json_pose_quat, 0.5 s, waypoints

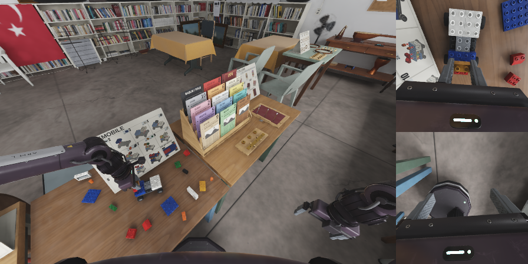R 236 -451 104, -1 0 -100, -63 -77 0, 110. L 397 288 92, 5 -13 -99, -92 -38 0, 30. Base. Head 0 46. Camera 134 -1 717, 70 0 -72, 0 -100 0
{"right": {"position": [0.236, -0.451, 0.104], "rotation": [0.001, -0.942, 0.337, 0.003], "gripper": 0.110}, "left": {"position": [0.397, 0.288, 0.092], "rotation": [0.039, 0.829, -0.555, 0.055], "gripper": 0.030}, "base": [0.000, 0.000, 0.000], "head": [-0.001, 0.798]}

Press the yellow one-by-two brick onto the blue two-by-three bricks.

{"right": {"position": [0.236, -0.450, 0.104]}, "left": {"position": [0.396, 0.290, 0.077], "gripper": 0.000}, "head": [0.001, 0.800]}
